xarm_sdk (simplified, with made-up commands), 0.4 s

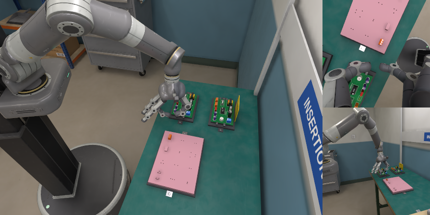R 606 -54 92, -4 -25 -97, -100 -1 4, 19, tips 0 -25 157, 30 124 157, 0 17 159, -30 124 157. Camera 539 -675 811, 2 69 -73, 100 -8 -4
arm.set_servo_cartesian([605.9, -54.4, 91.6, 177.5, -14.7, -88.5])
arm.set_gripper_position(104)
arm.move_thumb(0.0, -24.7, 157.1)
arm.move_index(30.3, 124.5, 157.0)
arm.move_middle(0.0, 17.3, 158.8)
arm.move_ring(-30.3, 123.5, 157.4)

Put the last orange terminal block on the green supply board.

arm.set_servo_cartesian([589.0, -115.0, 63.6, 176.9, -1.4, -108.7])
arm.set_gripper_position(110)
arm.move_thumb(0.0, -22.7, 157.6)
arm.move_index(30.3, 124.6, 156.6)
arm.move_middle(0.0, 20.6, 160.2)
arm.move_ring(-30.3, 124.5, 157.4)
